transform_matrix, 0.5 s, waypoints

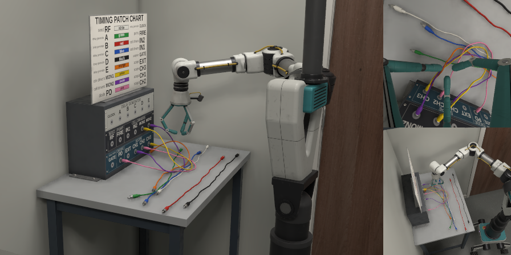R 624 -366 88, 0 0 -100, -17 99 0, 23, tips 0 -19 167, 16 9 168, -15 9 168. Base. Camera -415 1269 656, 50 -83 -26, -85 -52 2
matrix: -0.985 -0.170 -0.003 0.624 -0.170 0.985 0.000 -0.366 0.003 0.000 -1.000 0.088; gripper: 0.023; thumb: 0.000 -0.019 0.167; index: 0.016 0.009 0.168; middle: -0.015 0.009 0.168
base: 0.000 0.000 0.000

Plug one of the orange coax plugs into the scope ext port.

matrix: -0.986 -0.167 -0.003 0.615 -0.167 0.986 0.000 -0.366 0.003 0.000 -1.000 0.037; gripper: 0.024; middle: -0.014 0.008 0.167
